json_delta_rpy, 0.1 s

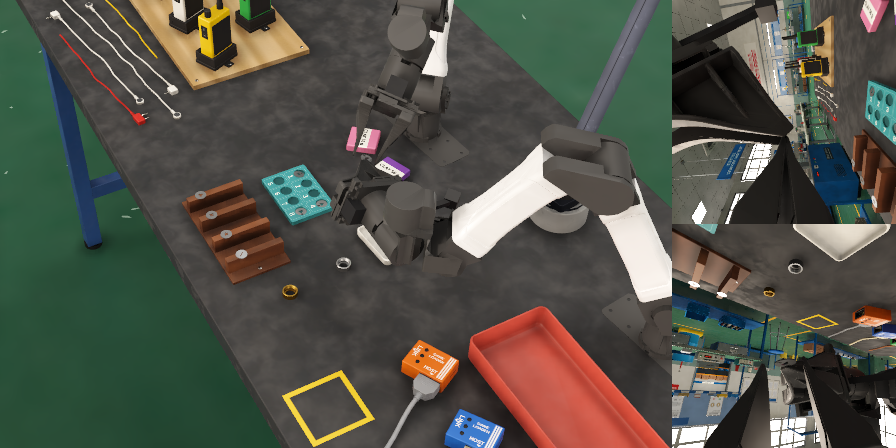R 303 -147 1031, 71 35 -61, -60 75 -27, 34. L 316 -130 1025, -12 -99 3, 32 -7 -94, 0. Camera 1095 893 2207, -40 -57 -71, -82 57 1

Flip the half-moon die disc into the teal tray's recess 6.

{"right": {"position": {"x": -0.4, "y": 1.3, "z": 0.2}, "rotation": {"roll": 0.4, "pitch": 0.1, "yaw": 0.1}, "grip": 0.23}, "left": {"position": {"x": 1.0, "y": -0.2, "z": 1.0}, "rotation": {"roll": -0.1, "pitch": -0.1, "yaw": 0.2}}}
